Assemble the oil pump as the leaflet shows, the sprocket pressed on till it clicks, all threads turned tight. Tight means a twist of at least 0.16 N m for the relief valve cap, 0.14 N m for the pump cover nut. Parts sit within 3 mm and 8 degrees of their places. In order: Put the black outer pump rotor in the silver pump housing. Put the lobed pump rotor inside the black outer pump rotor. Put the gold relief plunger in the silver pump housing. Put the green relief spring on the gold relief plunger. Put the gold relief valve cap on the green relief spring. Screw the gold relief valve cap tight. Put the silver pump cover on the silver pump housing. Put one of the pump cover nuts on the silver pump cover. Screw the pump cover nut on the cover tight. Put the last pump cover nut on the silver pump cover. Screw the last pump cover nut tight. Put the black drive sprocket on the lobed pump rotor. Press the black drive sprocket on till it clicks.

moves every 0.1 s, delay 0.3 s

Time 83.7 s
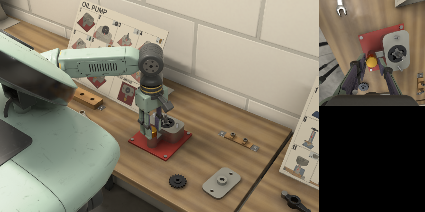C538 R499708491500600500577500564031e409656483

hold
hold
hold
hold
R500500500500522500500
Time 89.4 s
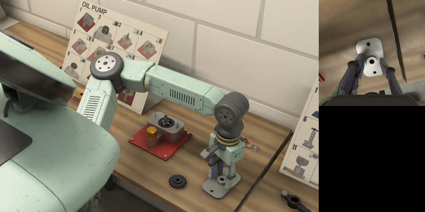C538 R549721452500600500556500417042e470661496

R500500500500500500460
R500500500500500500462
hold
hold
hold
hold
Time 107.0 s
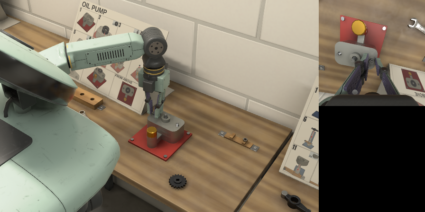C538 R500707513500600500405500531018e415656486

R500500500500442500500e500504502
R500499500500455500500e500504502
R500500499500470500482
R500500500500485500500
R500500500500495500500
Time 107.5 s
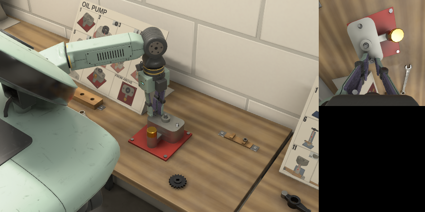C538 R500707513500600500424500435018e415656486

hold
hold
hold
hold
hold
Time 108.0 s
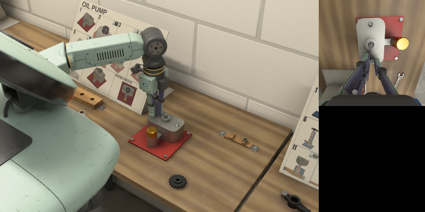C538 R500707513500600500438500421012e414656486

hold
hold
R500500500500524500500
R500500500500548500500
R500500501500560500500
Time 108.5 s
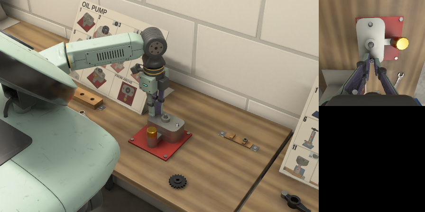C538 R500707513500600500438500421011e414656486

R500500501500561500500
R500500501500562500500e502514506
R500500501500561500500e500505502
R500500500500561500500
R500500500500561500500e500498499
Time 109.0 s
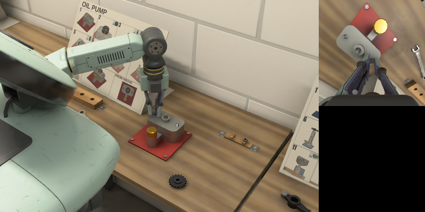C538 R500707513500600500400500497011e415663489

R500500500500561500500
R500500500500561500500e499495498
R500500500500561500500e500499500
R500500500500562500500e500497499
R500500500500561500500e500500500
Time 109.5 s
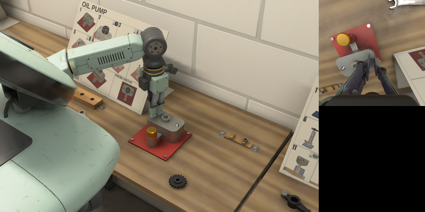C538 R500707513500600500450500587011e415665490

R500500500500562500500e500500500
R500500500500562500500e500499500
R500500500500562500500
R500500500500560500500e499498499
R500500500500561500500e500501500
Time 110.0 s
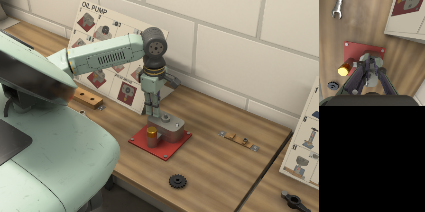C538 R501707513500600500555500584011e415665490

R500500500500562500500e499496498
R500500500500562500500e500500500
R500500500500561500500e499499499
R500500500500562500500e500500500
R500500500500561500500
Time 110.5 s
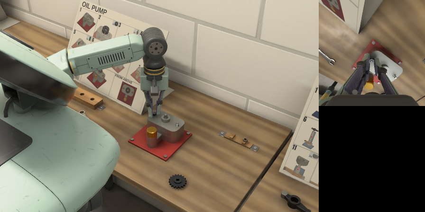C538 R501707513500600500600500491011e415665490

R500500500500558500500
R500500500500537500500
R500500500500515500510
R500500500500503500507
hold
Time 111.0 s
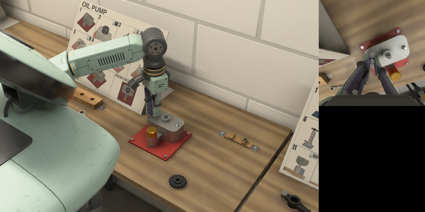C538 R501708513500600500542500409011e415668491

hold
R500500500500496500500
R500500500500476500500e498490496
R500500501500454500500
R499500501500443500500
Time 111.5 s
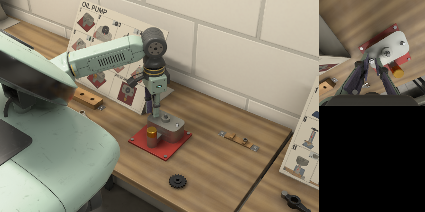C538 R500708513500600500537500407018e416669491

R500500500500441500500
R500500500500441500500e498479491
R500500500500440500500
R500500500500441500500e500490496
R500500500500441499500e499496498
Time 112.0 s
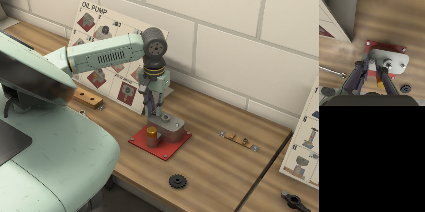C538 R501708513500600500594500466018e415662489

R500500500500441499500e499502500
R499500500500440500500e500499499
R500500500500441500500e501499500
R500500500500440500500e500499500
R500500500500439500500e500500500
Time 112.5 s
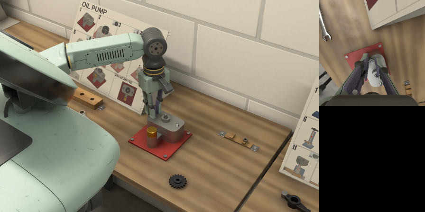C538 R500708513500600500576500565018e414657486

R500500500500440500500e500500500
R500500500500440500500e500500500
R500500500500441500500e500500500
R500500500500441500500e500500500
R500500500500440500500e500500500
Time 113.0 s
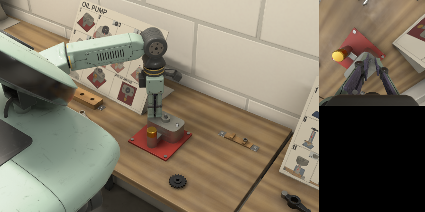C538 R500708513500600500491500600018e415656486

R500500500500440500500e501501501
R500500500500441500500e500502501
R500500500500440500500e500500500
R500500500500440500500e500500500
R500500500500440500500e500500500
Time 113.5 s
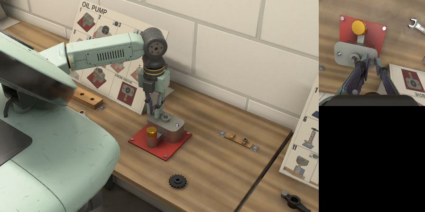C538 R500708513500600500405500532018e415656486

R500500500500442500500e500502501
R500500500500455500500
R500500500500471500482
R500500500500486500500
R500500499500495500500
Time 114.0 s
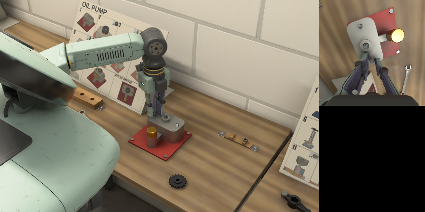C538 R500708513500600500425500434018e415657486

hold
R500500500
hold
hold
hold
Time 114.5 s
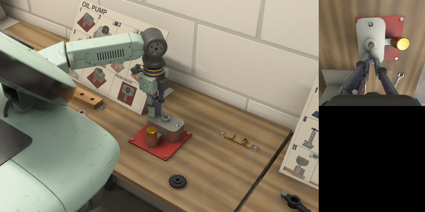C538 R500708513500600500438500421012e415655486

hold
hold
R500500500500524500500
R500500500500549500500
R500500501500560500500
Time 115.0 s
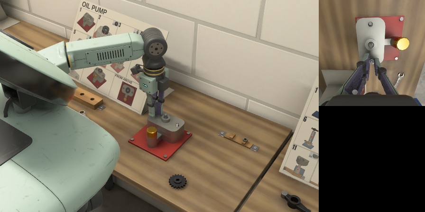C538 R500708513500600500438500421011e415655486

R500500501500561500500e501524510
R500500501500561500500
R500500500500561500500e500506502
R500500500500562500500
R500500500500561500500e501496499
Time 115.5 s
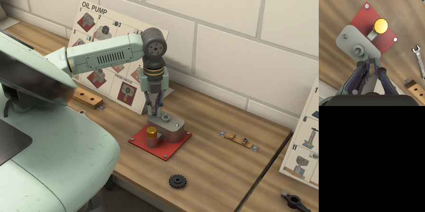C538 R500708513500600500400500496011e415663489

R500500500500562500500
R500500500500561500500e500497499
R500500500500562500500e502498500
R500500500500561500500e501499500
R500500500500562500500e501499500
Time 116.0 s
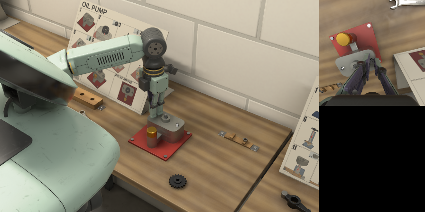C538 R500708513500600500451500587011e415665490

R500500500500561500500
R500500500500561500500e500500500
R500500500500561500500e500499500
R500500500501561500500e500497499
R500500500500562500500e500500500
